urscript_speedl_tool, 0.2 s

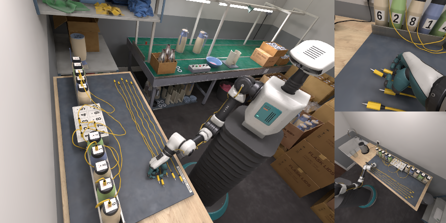R 131 861 388, 13 87 -47, -95 -2 -30, 8, tips 19 31 105, 18 64 106, 7 43 74, -10 40 66, -21 39 60. Base. Camera 870, 15 68 71, 98 -21 0

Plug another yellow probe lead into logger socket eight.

speedl(in_tool([0.000, 0.000, 0.000, 0.00, 0.00, 0.00]), a=5)
rq_move(255)
set_thumb([0.003, 0.035, -0.017])
set_index([0.004, -0.031, -0.017])
set_middle([0.000, 0.000, -0.008])
set_ring([0.000, 0.000, -0.008])
set_little([0.002, 0.000, -0.007])
set_base([0.000, 0.000, 0.00])
